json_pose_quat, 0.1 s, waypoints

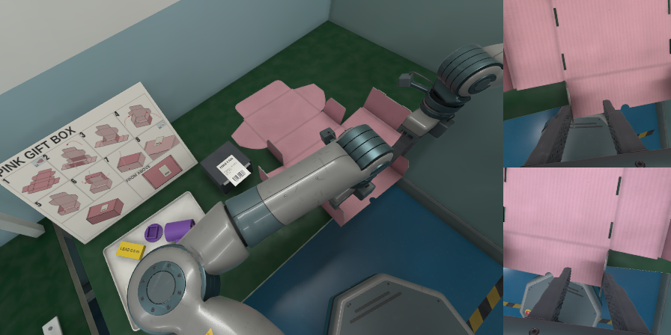R 544 -118 844, -2 14 -99, 18 -97 -14, 52. L 508 74 844, 3 -15 -99, 18 -97 15, 51. Base. Camera 373 322 1441, 48 -11 -87, -42 -90 -12
{"right": {"position": [0.544, -0.118, 0.844], "rotation": [0.073, -0.993, -0.088, 0.004], "gripper": 0.052}, "left": {"position": [0.508, 0.074, 0.844], "rotation": [0.074, 0.993, 0.090, 0.009], "gripper": 0.051}, "base": [0.000, 0.000, 0.000]}

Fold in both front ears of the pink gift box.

{"right": {"position": [0.539, -0.080, 0.801], "rotation": [0.215, -0.973, -0.086, 0.020]}, "left": {"position": [0.518, 0.033, 0.801], "rotation": [0.216, 0.972, 0.088, 0.019], "gripper": 0.052}}
